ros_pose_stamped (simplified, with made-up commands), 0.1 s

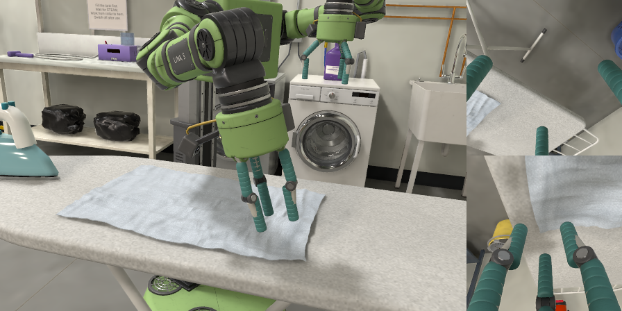R 565 -529 947, 26 13 -96, -77 62 -13, 38. L 406 -76 1072, 0 0 -100, 0 100 0, 102. Camera 809 -921 1177, -60 74 -31, 77 64 4
right_pose: {position: {x: 0.5646, y: -0.5290, z: 0.9472}, orientation: {x: -0.436, y: 0.888, z: 0.002, w: 0.149}}
right_gripper: {position: 0.0380}
left_pose: {position: {x: 0.4063, y: -0.0762, z: 1.0716}, orientation: {x: 0.001, y: -1.000, z: 0.000, w: 0.000}}
left_gripper: {position: 0.1020}

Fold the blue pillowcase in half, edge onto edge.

right_pose: {position: {x: 0.5736, y: -0.5261, z: 0.9198}, orientation: {x: -0.433, y: 0.889, z: 0.002, w: 0.149}}
